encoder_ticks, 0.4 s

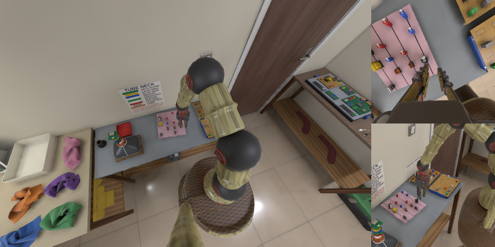R joints -10 20 40 97 -1 23 36, 513 85 100, 0 -1 -100, -41 -91 1, 25. Torso joints 268. Camera 42 178 1001, 47 -11 -88, -22 -97 0
1931,2272,2507,3155,2031,2307,2454,25,268

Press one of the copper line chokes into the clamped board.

1859,2342,2481,3071,2054,2343,2276,25,268
